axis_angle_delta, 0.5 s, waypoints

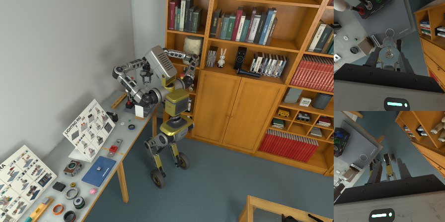R 360 -230 311, 0 0 -100, -11 -99 0, 42. L 328 7 299, 0 0 -100, -19 -98 0, 51. Base. Camera -973 930 1227, 58 -53 -62, -65 -76 3

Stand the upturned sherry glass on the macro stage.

right position: 0.0 0.0 0.0
left position: 0.0 0.0 -13.0; rotation: -0.20 -0.06 -0.98 0.8; gripper: 4.7
base: -0.1 0.0 0.0
